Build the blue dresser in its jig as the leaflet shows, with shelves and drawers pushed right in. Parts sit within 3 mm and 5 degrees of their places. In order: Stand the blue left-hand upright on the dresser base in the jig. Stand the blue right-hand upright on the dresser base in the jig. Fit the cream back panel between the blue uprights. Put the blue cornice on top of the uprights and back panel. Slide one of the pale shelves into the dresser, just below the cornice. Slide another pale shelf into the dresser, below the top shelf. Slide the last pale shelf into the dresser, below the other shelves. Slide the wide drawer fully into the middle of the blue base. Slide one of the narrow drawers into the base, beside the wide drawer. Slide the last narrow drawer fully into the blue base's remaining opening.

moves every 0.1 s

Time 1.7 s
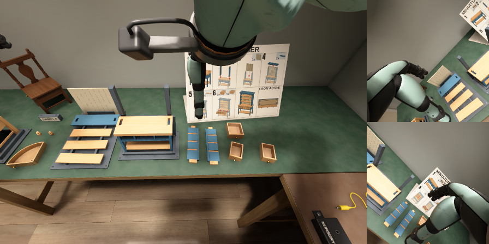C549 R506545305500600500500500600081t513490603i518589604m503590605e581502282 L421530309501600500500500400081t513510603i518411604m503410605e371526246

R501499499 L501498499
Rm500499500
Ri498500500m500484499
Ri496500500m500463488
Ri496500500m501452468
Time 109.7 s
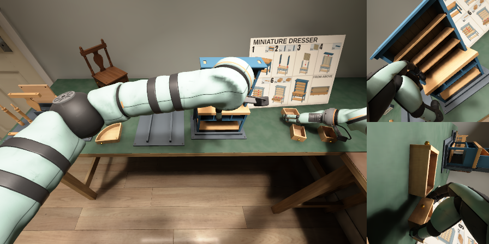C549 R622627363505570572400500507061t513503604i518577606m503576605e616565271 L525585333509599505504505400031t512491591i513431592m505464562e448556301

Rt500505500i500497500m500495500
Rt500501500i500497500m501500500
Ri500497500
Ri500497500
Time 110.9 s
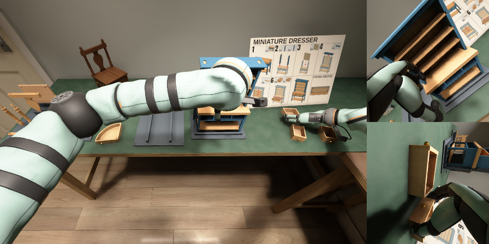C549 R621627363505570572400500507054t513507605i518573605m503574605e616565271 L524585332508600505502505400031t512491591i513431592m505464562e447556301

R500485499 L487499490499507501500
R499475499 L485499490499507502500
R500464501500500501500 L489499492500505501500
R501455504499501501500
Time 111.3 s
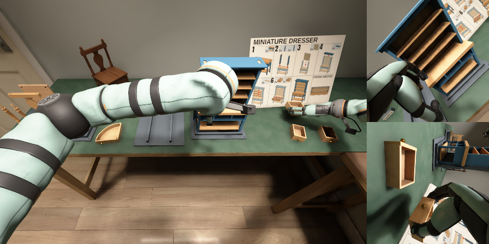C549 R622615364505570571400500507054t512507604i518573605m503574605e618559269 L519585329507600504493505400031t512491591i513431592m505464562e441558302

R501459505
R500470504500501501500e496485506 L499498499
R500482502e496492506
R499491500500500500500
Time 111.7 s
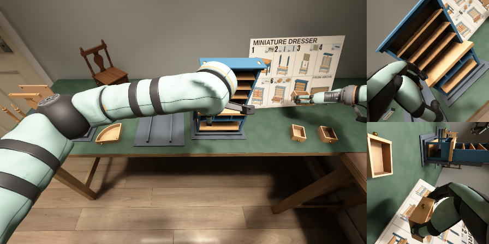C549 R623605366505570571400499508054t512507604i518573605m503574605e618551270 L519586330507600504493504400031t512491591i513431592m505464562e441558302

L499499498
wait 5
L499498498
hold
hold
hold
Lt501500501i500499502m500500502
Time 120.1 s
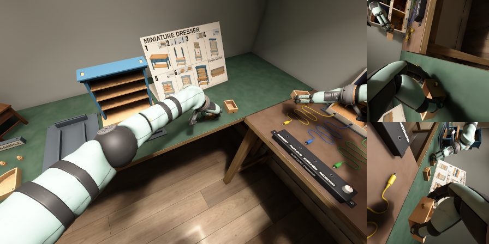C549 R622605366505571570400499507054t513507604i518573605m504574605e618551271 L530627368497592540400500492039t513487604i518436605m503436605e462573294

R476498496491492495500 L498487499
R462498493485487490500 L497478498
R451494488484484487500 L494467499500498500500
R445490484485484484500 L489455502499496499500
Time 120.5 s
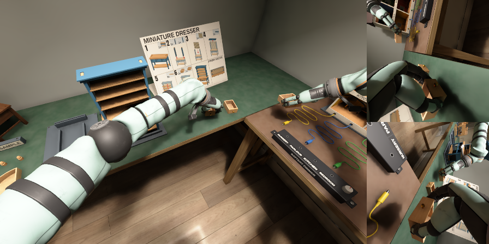C549 R607605363503583556401512488054t513507604i518573605m504574605e614544275 L529619368496592540400500491039t513487604i518436605m503436605e458570296

R443486481488486484500 L486446504498494498500e485474510
R443484480492487485500 L484441506497491498500
R443484480496489487500 L484441508496489497500
R442484480499491490500 L484445509496488497500
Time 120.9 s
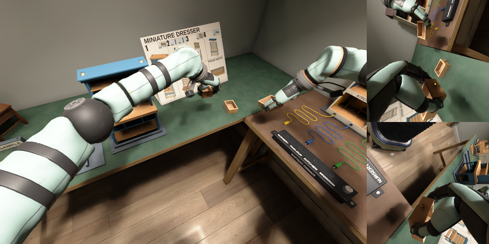C549 R583600355513587547411531467054t513507604i518573605m504574605e610531277 L523595372495593535403503478039t513487604i518436605m503436605e452558301

R442486481501492494500 L486455508496490497500
R442488482502494497500e484483508 L489471506497493498500
R442490483504495499500 L492485503499495499500
R442491483504496501500 L496493500
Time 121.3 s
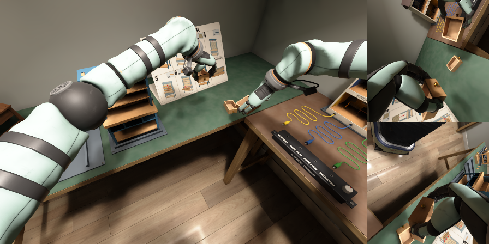C549 R557595348515584551417539460054t513507604i518573605m504574605e604523279 L518581375493595530406504466039t513487604i518436605m503436605e452550301

R441493483504496504500
R442496483505497506500t500517499
R442498483505498507500
R442500482504498508500
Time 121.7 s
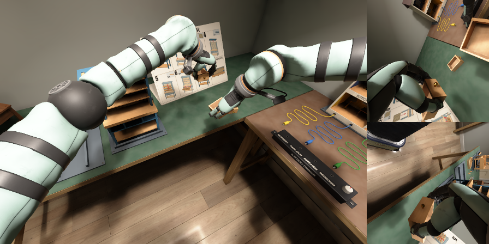C549 R531593342507581558416536460054t513507605i518573605m504574605e597520283 L519581375493595530406504466039t513487604i518436605m503436605e452550301

R442502482504498509500
R443503482504498510500e469497515
R443505482504499511500e464494514
R443507482504500511500e458495514
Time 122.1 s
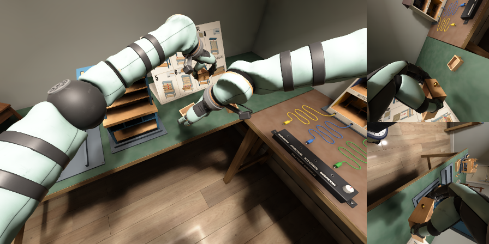C550 R505595335494578563412526460054t512507605i518573605m504574605e583516289 L519581375493595530406504466039t513487604i518436605m503436605e452550301

R443509480503499512500e472518518
R443511478502498513500e489555523
R446512481502499513500e495575522
R450511485503499513500e490578515 L500498499
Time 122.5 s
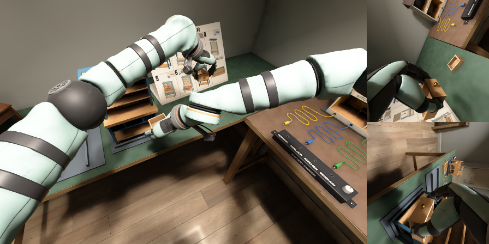C549 R480600327480573565410512458054t512507605i518573605m504574605e575534298 L519581376493595530406504466039t513487604i518436605m503436605e452550301

R457512490503500511500e486571508
R465510496502500509500e485557503
R476508501501500506500e488541500
R488505505e492524498
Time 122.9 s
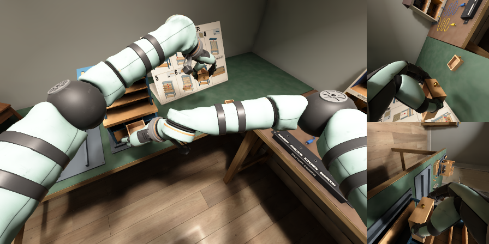C549 R464604324470568567409502458054t512507605i518573605m504574605e568558300 L519581375493595530406504466039t513487604i518436605m503436605e452550301

R496502505
hold
hold
hold
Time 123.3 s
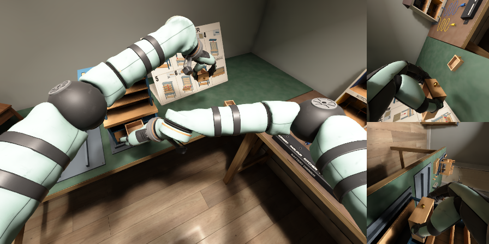C549 R463605326470568567409501458054t512507605i518573605m504574605e567561300 L519581376493595530406504466039t513487604i518436605m503436605e452550301

hold
hold
R500499499 L500499498
R501499499 L501499499
R501499499
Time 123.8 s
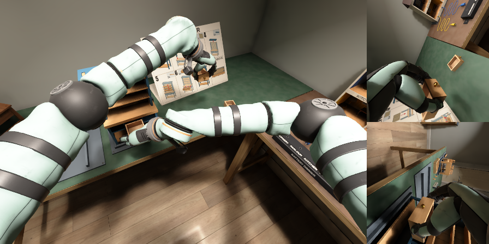C549 R463605326470568567409501458054t512507605i518573605m504574605e568561300 L519581376493595530406504466039t513487604i518436605m503436605e453550301

R501499499
hold
hold
R498498501
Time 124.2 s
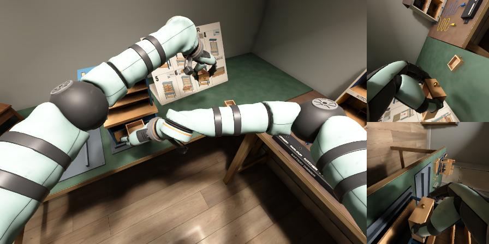C549 R463606326470568567409501458054t512507605i518573605m504574605e568561300 L519581376493595530406504466039t513487604i518436605m503436605e453550301

R497498503499500500500
R498498503
R499498502
R498498503
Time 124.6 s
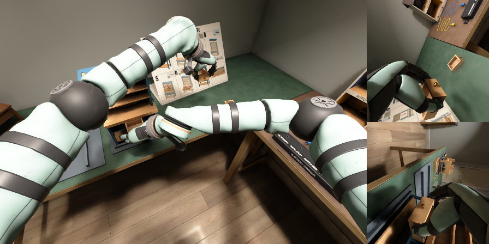C549 R462605328470569566409501458054t512507605i518573605m504574605e567560300 L519581376493595530406504466039t513487604i518436605m503436605e453550301

R497499504
R498499503
hold
hold
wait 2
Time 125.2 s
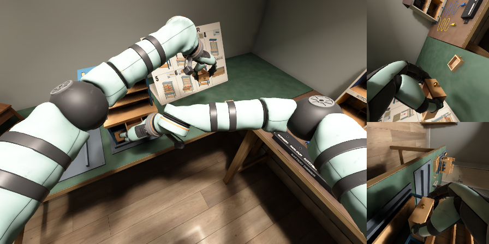C549 R462605330470569566409501458054t512507605i518573605m504574605e566559300 L519581376493595530406504466039t513487604i518436605m503436605e453550301

R499499501
R497499504
R495498508
R494498510500500499500
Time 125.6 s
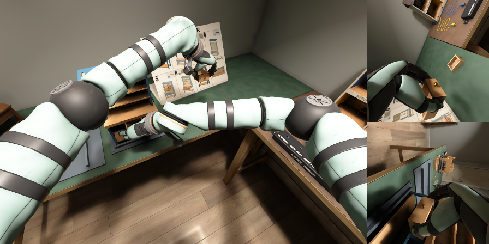C549 R460605332470569566409501458054t512507605i518573605m504574605e564559301 L519581376493595530406504466039t513487604i518436605m503436605e453550301

R495498508 Li499510499m501508498
R496498506t501513499i500492500m499495500
R498499503t500504500i500497500m500498500
R499499500t500499500i500501500m500501500
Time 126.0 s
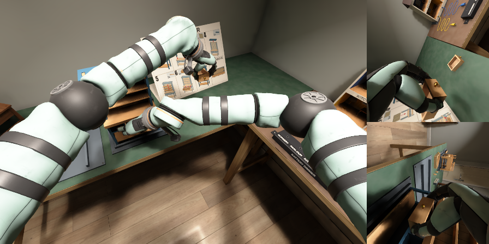C549 R459605336471569566409501458055t513506605i518573606m504574605e561557301 L519581376493595530406504466039t513488604i517436606m504436605e453550301

Rt500499500i500501500e497496501
R501499498t500499500i500502500m500502500
R505502494502500501500t500498500i500503500m500503500
R509504489504500502500t500499500i500501500m499497500
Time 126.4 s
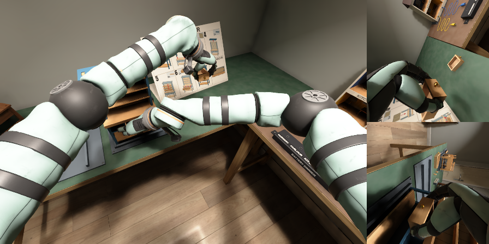C549 R460606335470568567409501458059t512504605i518576605m504576605e562557301 L519581376493595530406504466039t513488604i517436606m504436605e453550301

R513505486506500503500m499491500
R514505486506500503500t500503500i500498500m500499500e520531492
R509503491504500502500t501510500i499494500m500496500
Rt501513499i499492500m500496499
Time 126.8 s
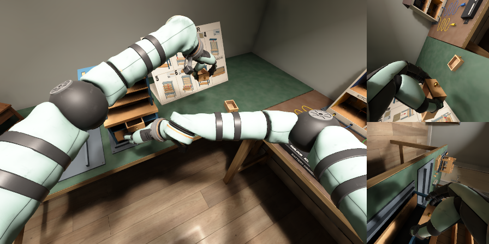C549 R464608330468562571409501458058t512505605i518576605m503575605e570568298 L519581376493595530406504466039t513488604i517436606m504436605e453550301

Rt501512499i500492500m500496500
Rt500499500i500499500m500498500
R498499501t499499501i500496500m500495501
R497499505i500497500m500495500
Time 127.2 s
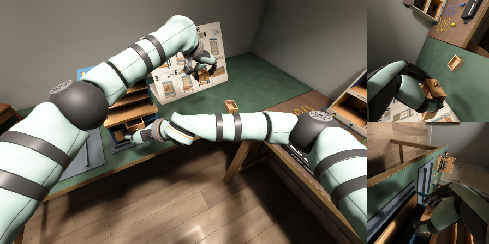C549 R464608331468561572409501458044t513513604i517569606m503571605e570568298 L519581376493595530406504466039t513488604i517436606m504436605e453550301

R495498510m500495500
R493498513t500505499i500497499m500499499
R493499513t500500499i500499500m500498500
R494499510m500499500
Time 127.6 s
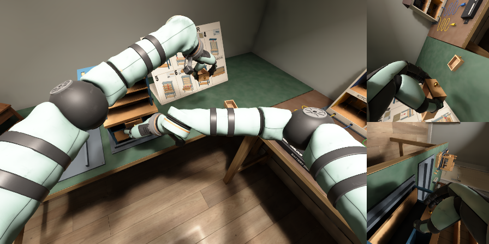C549 R461608336468562572409501458037t513516604i517564605m503566605e566566299 L519581376493595530406504466039t513488604i517436606m504436605e453550301

R496498506
R498498503t500499500
hold
hold
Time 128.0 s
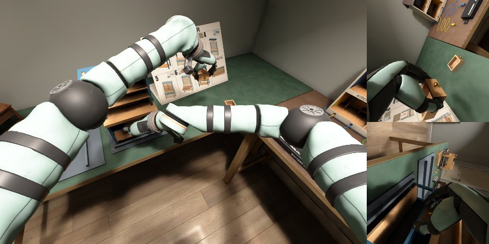C549 R460608339467562572409501458039t513514604i517565605m504565605e564565300 L519581376493595530406504466039t513488604i517436606m504436605e453550301

hold
R500499499
R501498497
R503496492
R507494487499501499500m499500501e508497500 L498497497
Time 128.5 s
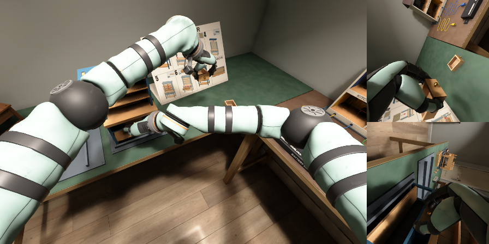C549 R461608337468562572409501458039t513514604i517565605m503565605e565566299 L519581376493595530406504466039t513488604i517436606m504436605e453550301

R520492484496500497500e518486500 L493494492504499501500
R534492482493500494500t500497500i500503500m500503500e527476500 L486489485508499501500
R547495487489500491500t500491501i500509500m501508500 L476485473512498502500
R556497495486499488500 L467483461515497503500m500509497e436497496
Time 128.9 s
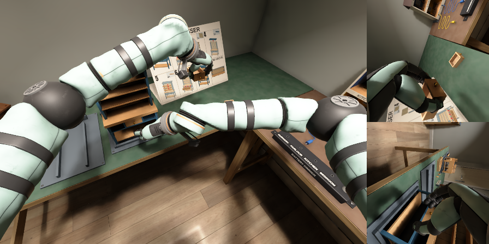C549 R475605331473571565409504458044t513511604i517568606m503568606e577556298 L513577370491591541407507464039t513488604i517436606m504436605e437551302

R560496503487500489500t500494500 L463485453514497503500
R561494509488501490500 L462491448511497503500
R561493517490502492500 L463500447505497502500
R559493524493502494500 L465509449498497502500
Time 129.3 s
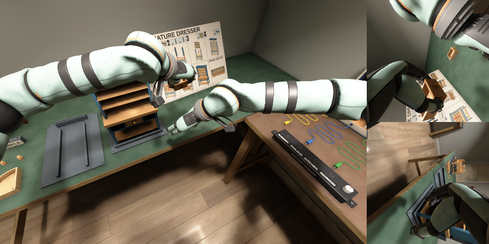C549 R503604334485584552410510458055t512505604i517573605m504573606e593545293 L496573349486582556408510462039t513488604i517436606m504437605e411550297

R556495530495503496500 L467521454492498502500
R554497535496504497500 L469533460489498501500
R552500538498505499500 L474543471489499501500
R550503540499506500500 L479548481490499501500
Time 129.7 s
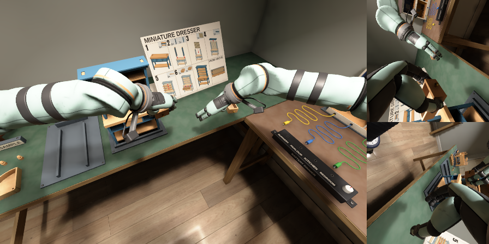C549 R527603349491588547408511462056t512505604i517574605m504573606e601547288 L483588332483588545409504459039t513488605i517436606m504437605e397554289

R549508540501507502500 L483544492492499500500
R548513539503508504500 L487535502495500500500
R546517536504510505500 L491521506
R543520532505511507500 L495509506499500500500
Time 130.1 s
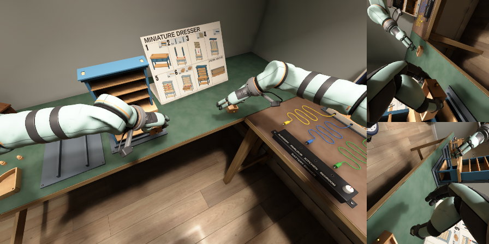C549 R548609366491586550404506474056t512505604i517574605m504573606e602555287 L476604331483591538409500458039t513488605i517436606m504437605e392562284

R534517524505509506500
R521511514504506504500 L499499500
R510505506503504502500
hold
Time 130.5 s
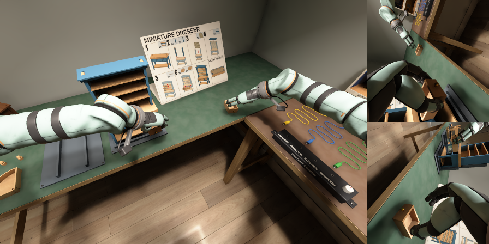C549 R559615374490583555401500483056t512505604i517574605m504573606e601561286 L476605332483591537409500458039t513488605i517436606m504437605e392562284

hold
R499498499
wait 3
L500498499
R499497498
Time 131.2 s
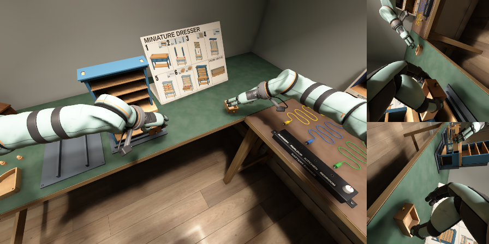C549 R559615374491582556401500484056t512505604i517574605m504573606e601562286 L476605332483591537409500458039t513488605i517436606m504437605e392562284

hold
R499498498
hold
hold
R500502500 L501499501499502500500
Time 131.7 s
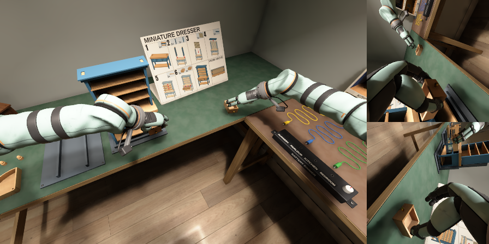C549 R559615374491582556401500484056t512505604i517574605m504573606e601561286 L476605332483591537409500458039t513488605i517436606m504437605e392562284

R499506502 L501500502499503500500
R498512504 L499500504
R499517506501499500500 L497499505500501500500
R499518506 L496498505
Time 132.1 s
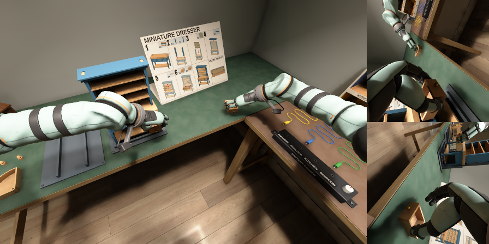C549 R558621376490582556401500483056t512505604i517574605m504573606e597565288 L476605334484592537408500461039t513488605i517436606m504437605e392562284

R499516504 L496498505
R499510502 L498498503
R499505500t500504500i500498500m500497500 Lt499482497i500509499
R499502499t500506500i500496500m500495500 L500499499
